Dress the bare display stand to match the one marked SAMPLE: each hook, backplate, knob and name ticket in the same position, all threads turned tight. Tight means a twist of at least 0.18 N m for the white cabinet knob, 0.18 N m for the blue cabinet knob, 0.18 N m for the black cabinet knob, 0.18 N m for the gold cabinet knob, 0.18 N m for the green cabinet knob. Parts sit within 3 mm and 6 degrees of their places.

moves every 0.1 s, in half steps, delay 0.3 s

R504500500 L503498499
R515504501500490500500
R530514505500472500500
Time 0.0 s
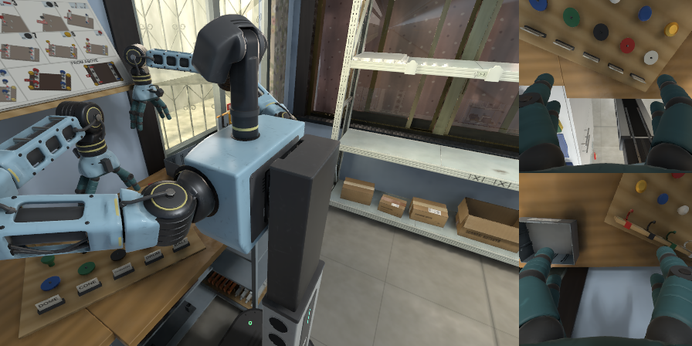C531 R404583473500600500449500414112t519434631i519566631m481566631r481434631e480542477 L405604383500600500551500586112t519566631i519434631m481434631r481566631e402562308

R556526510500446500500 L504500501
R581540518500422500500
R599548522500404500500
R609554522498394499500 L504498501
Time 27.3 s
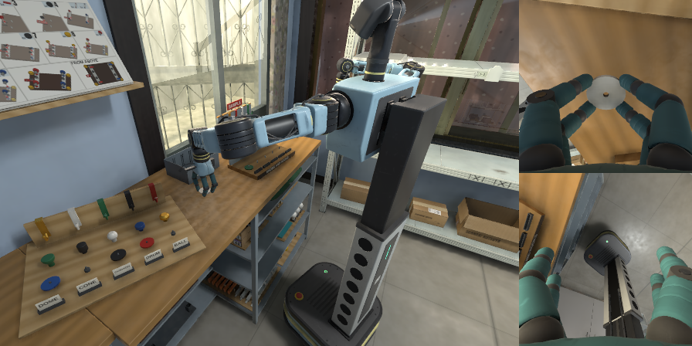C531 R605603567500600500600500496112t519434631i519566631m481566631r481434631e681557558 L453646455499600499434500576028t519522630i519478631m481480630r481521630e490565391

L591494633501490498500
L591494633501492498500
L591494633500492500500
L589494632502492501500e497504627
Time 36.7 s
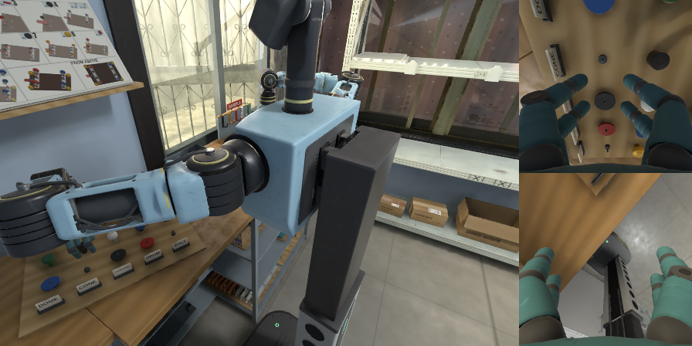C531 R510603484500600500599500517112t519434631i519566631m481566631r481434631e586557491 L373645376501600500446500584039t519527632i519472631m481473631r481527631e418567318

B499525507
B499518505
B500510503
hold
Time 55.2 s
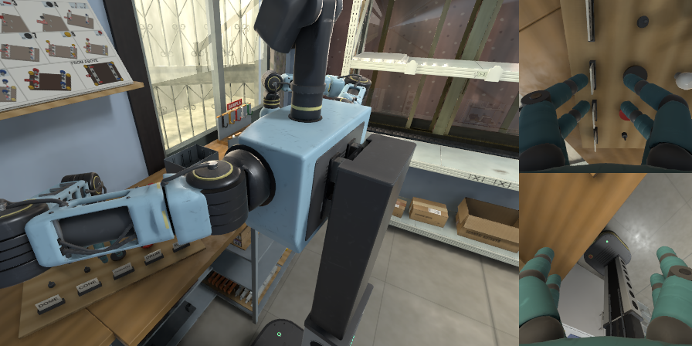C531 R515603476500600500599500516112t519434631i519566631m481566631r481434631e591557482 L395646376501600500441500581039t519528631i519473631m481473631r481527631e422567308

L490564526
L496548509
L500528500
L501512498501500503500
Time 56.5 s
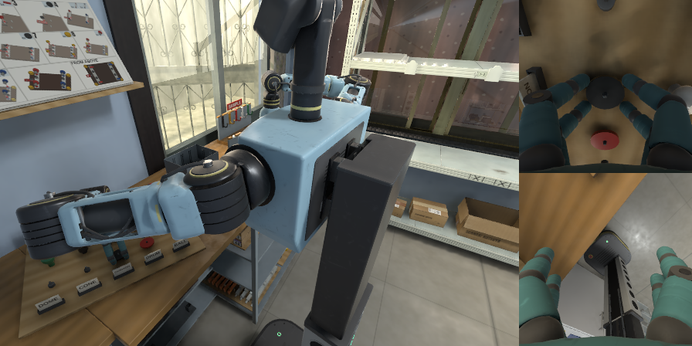C531 R515603476500600500599500516112t519434631i519566631m481566631r481434631e591557482 L390665388500600500442500582033t519525631i519476631m481476631r481525631e420576326

Lt500498500i500505499m500504499
Lt500494498i500510497m500509497r500492498
Lt500492498i500513497m500512496r500490497
Lt500494498i500509497m500509497r500492497
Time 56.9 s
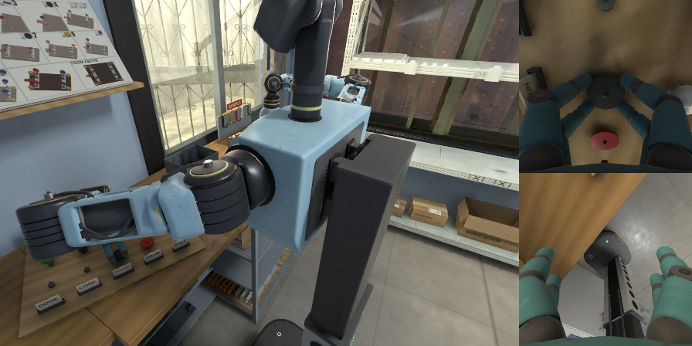C531 R515603476500600500599500516112t519434631i519566631m481566631r481434631e591557482 L390664388500600500442500582031t519524631i519477631m481478632r481523631e420576326

L501492498r500492498
L501478498
L503454499
L503432499
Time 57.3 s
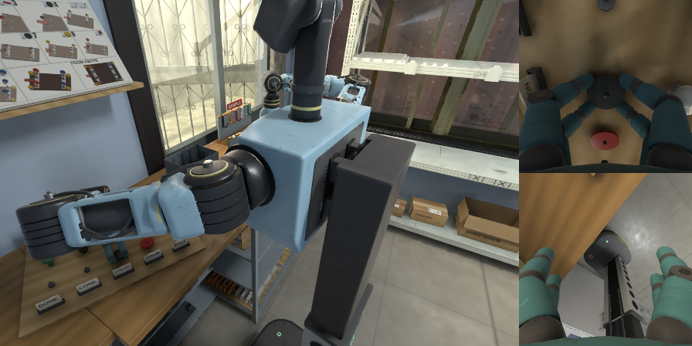C531 R515603476500600500599500516112t519434631i519566631m481566631r481434631e591557482 L390665388500600500442500582028t519523631i519479631m481480631r481522631e420576326

L512420507500484500500
L530420518500454500500t499493498i500511497m500510497r500490497
L546434532500426500500t499492498i500512496m500511496r500489496
L555454540498410499500i500513496m500512496r500488496e497478520
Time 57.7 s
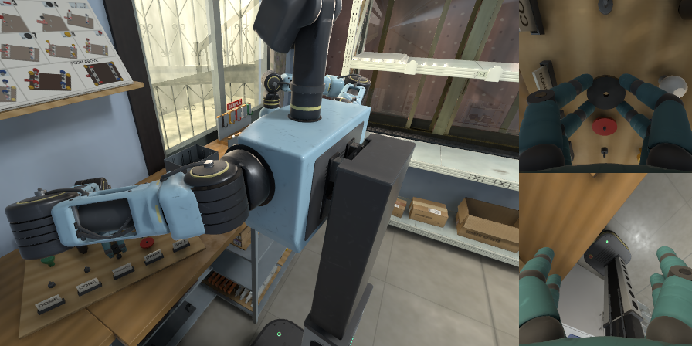C531 R515603476500600500599500516112t519434631i519566631m481566631r481434631e591557482 L390656389500600500442500581028t519523631i519479631m481480631r481522631e420573324

L558472543498402499500
L558480545500402500500r500489497
L552484539501412498500
L542486531501430498500
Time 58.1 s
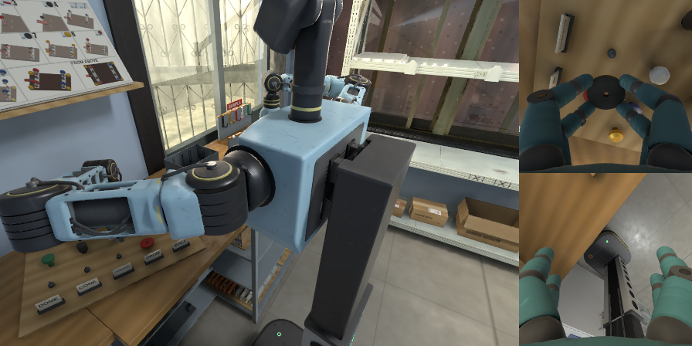C531 R515603476500600500599500516112t519434631i519566631m481566631r481434631e591557482 L398645394499600500412499548028t519523631i519479631m481480631r481521630e419568323

L530492518501454498500
L516496508500476500500
hold
Lt500495499i500509498m500508498r500493498
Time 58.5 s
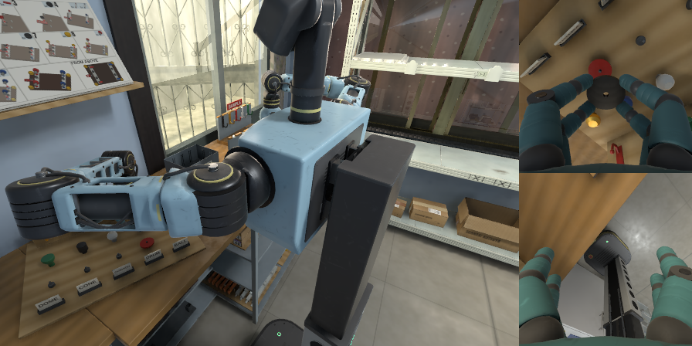C531 R515603476500600500599500516112t519434631i519566631m481566631r481434631e591558482 L406642402499600500400499498028t519523631i519479631m481480631r481521630e419567328

hold
L501498498
B501498498
B502493493
B504485485
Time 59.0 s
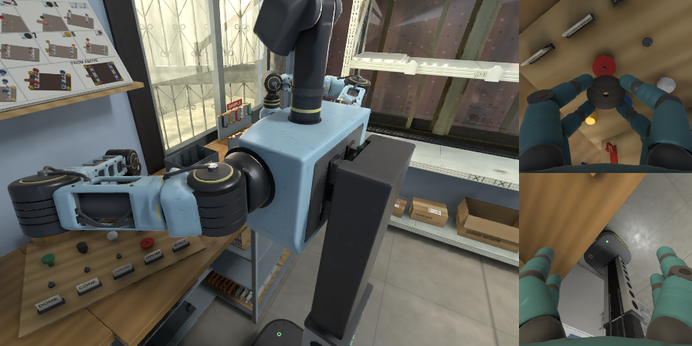C531 R515603476500600500599500516112t519434631i519566631m481566631r481434631e591558482 L408642402499600500400499491028t519523631i519479631m481480631r481521630e419567329

L505498504500500500500 B507476477
B509468469
L506498507 B510462462
B512455456
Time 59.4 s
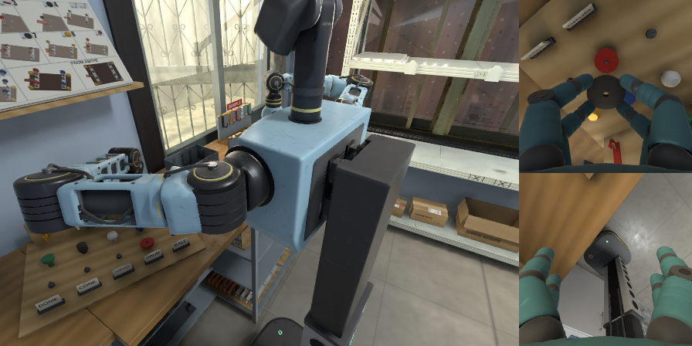C531 R518603478500600500599500513112t519434631i519566631m481566631r481434631e595558484 L409642407500600500400500494028t519523631i519479631m481480631r481521630e419567335

B513449450
B514445446
B514441442
B515438439
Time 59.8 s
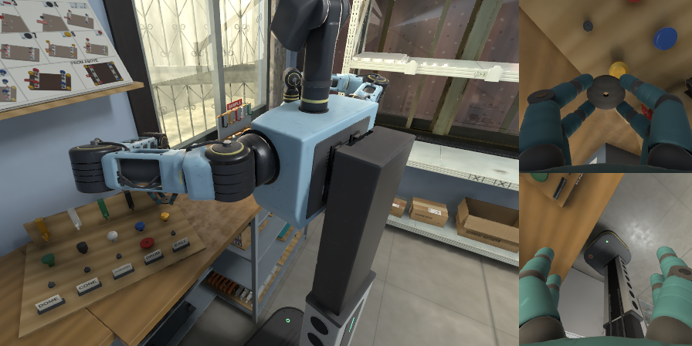C531 R538603496500600500600500502112t519434631i519566631m481566631r481434631e615558492 L422642438500600500400500505028t519523631i519479631m481480631r481521630e424567364

B515436437
B516436437
B516436437
B515438438
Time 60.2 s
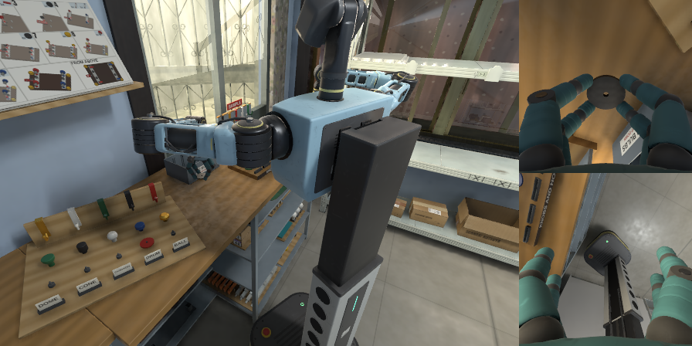C531 R572603517500600500599500485112t519434631i519566631m481566631r481434631e647558500 L448642480500600500402500522028t519523631i519479631m481480631r481521630e437567407

B514440441
B514444445
B513449450
B512454455
